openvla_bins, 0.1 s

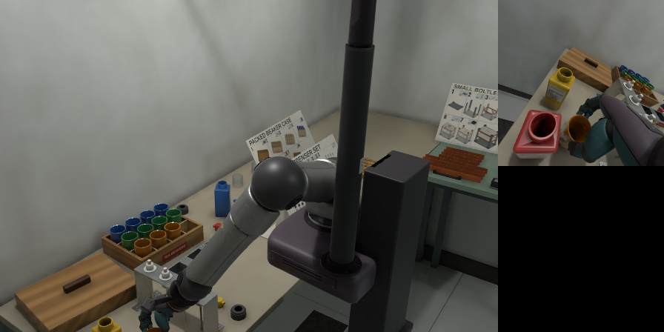R -233 420 1295, -13 94 32, -66 -32 68, 46, tips 16 15 124, 24 76 125, 6 77 125, -10 42 57, -22 41 52. Base. Camera 1026, 0 -90 -43

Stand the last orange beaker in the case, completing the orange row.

128 110 121 128 128 128 83 128 128 128 128 128 128 128 128 128 128 129 127 128 128 128 128 128 128
